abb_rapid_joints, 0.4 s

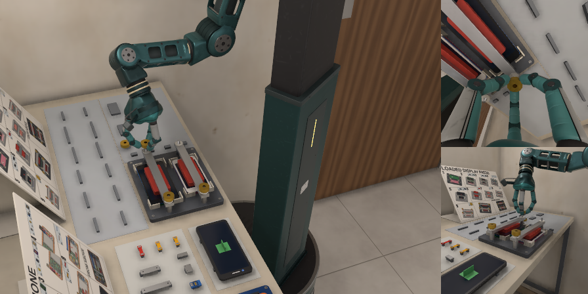R joints -65 10 88 40 -104 85, 163 341 78, 0 0 -100, 98 -22 0, 22, tips 0 -18 152, 17 10 152, -17 10 151. Torso joints 825. Base. Camera -661 1200 1030, 43 -64 -63, -82 -58 3
MoveAbsJ [-65.0,10.2,87.7,40.4,-104.0,85.5], vmax, fine, tool0;
g_MoveTo 21.6;
Set_thumb [0.0,-18.0,152.1];
Set_index [16.8,9.7,152.0];
Set_middle [-17.3,10.0,151.4];
Set_torso [825.4];
Set_base [0.0,0.0,0.0];

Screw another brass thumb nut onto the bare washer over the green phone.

MoveAbsJ [-64.7,8.5,88.3,40.4,-97.6,91.7], vmax, fine, tool0;
g_MoveTo 7.0;
Set_thumb [0.0,-7.2,147.4];
Set_index [3.8,0.7,145.0];
Set_middle [-5.4,3.6,145.2];
Set_base [-0.1,0.0,0.0];
